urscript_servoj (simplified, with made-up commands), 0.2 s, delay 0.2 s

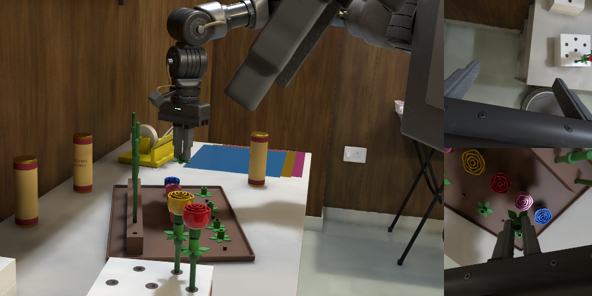R joints 104 71 -118 92 -74 4 -119, 443 -570 122, 0 0 -100, 75 -66 0, 13. L joints -29 128 50 122 -57 15 134, 509 312 408, 45 -22 -87, -45 -89 0, 110. Torso joints 780. Base. Camera 617 683 451, -20 -95 -24, -98 19 6
right: servoj([1.8086, 1.2417, -2.0602, 1.6024, -1.3000, 0.0671, -2.0709])
right: rq_move(225)
left: servoj([-0.5127, 2.2368, 0.8648, 2.1286, -0.9862, 0.2683, 2.3407])
left: rq_move(0)
set_torso([0.780])
set_base([0.000, 0.000, 0.0000])

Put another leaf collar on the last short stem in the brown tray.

right: servoj([1.9551, 1.0193, -2.1679, 1.3104, -1.3649, 0.2547, -2.2027])
right: rq_move(232)
left: servoj([-0.5161, 2.2352, 0.8635, 2.1311, -0.9840, 0.2637, 2.3406])
set_torso([0.782])
set_base([0.000, 0.000, -0.0004])
